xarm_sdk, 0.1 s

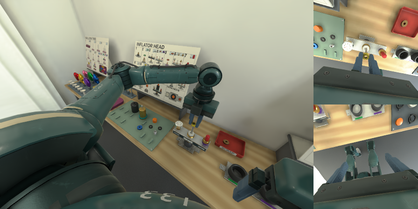R 244 -99 216, 0 0 -100, 0 -100 0, 110. L 437 115 155, 0 0 -100, 0 -100 0, 18. Base. Camera 98 53 480, 63 49 -60, 61 -79 0
right.set_servo_cartesian([243.7, -98.8, 215.8, -180.0, -0.1, -0.1])
right.set_gripper_position(850)
left.set_servo_cartesian([437.4, 115.0, 154.9, 180.0, 0.0, -0.3])
left.set_gripper_position(138)
base.move(0.0, 0.0, 0.0)

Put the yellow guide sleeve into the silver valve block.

right.set_servo_cartesian([243.4, -98.7, 215.4, -180.0, 0.0, 0.0])
left.set_servo_cartesian([437.1, 114.4, 143.7, 179.8, 0.0, -0.2])
left.set_gripper_position(0)
base.move(-0.1, -0.1, 0.0)
